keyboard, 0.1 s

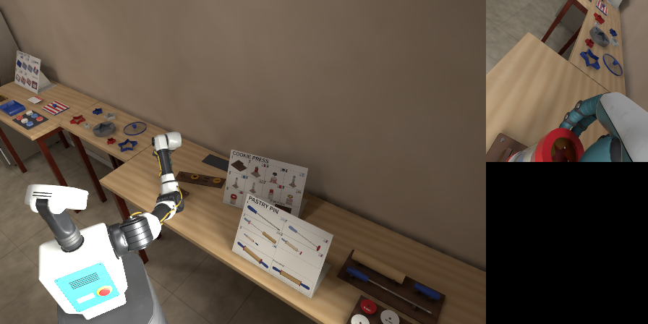R -475 1145 1382, 1 100 1, -75 0 67, 51, tips 14 11 124, 24 77 125, 6 77 125, -10 43 56, -22 42 51. Base. Camera 1380, -4 64 77, 100 6 0

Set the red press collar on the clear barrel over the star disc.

> e11 x15
